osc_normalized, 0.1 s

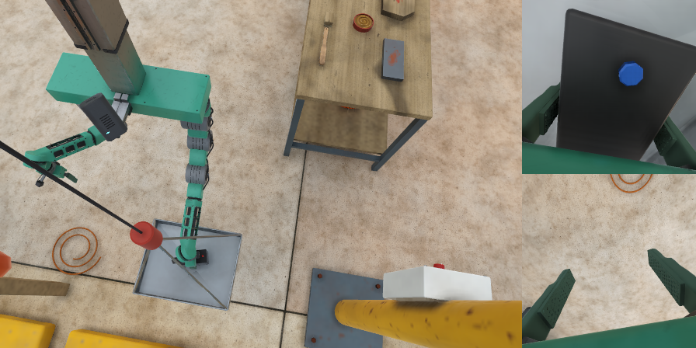R 277 -438 783, 0 0 -100, 0 -100 0, 104. L 536 257 540, 0 0 -100, -97 -26 0, 94. Base. Camera 697 584 2396, -36 -2 -93, -16 99 4

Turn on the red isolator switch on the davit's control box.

[0.000, 0.000, 0.000, 0.000, 0.000, 0.000, -1.00, -0.005, 0.001, 0.133, 0.000, 0.000, 0.000, -0.81, 0.000, 0.000, 0.000]
